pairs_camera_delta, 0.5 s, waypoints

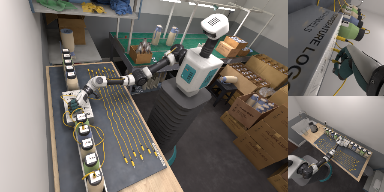R -456 77 872, -90 41 -13, 39 66 -64, 0, tips 15 37 106, 18 56 109, 7 45 63, -10 43 56, -22 41 51. Base. Camera 870, 21 -70 -68

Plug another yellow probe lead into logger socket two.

position x=-1 y=+6 z=+7 rotation rx=-1.5 ry=+0.5 rz=-0.9 thumb thumb_x=+5 thumb_y=+23 thumb_z=-16 index index_x=+5 index_y=-23 index_z=-18 middle middle_x=+0 middle_y=+0 middle_z=+1 ring ring_x=+0 ring_y=+0 ring_z=+0 little little_x=+1 little_y=-1 little_z=+1 | base forward=+0 left=+0 turn_left=+0.0
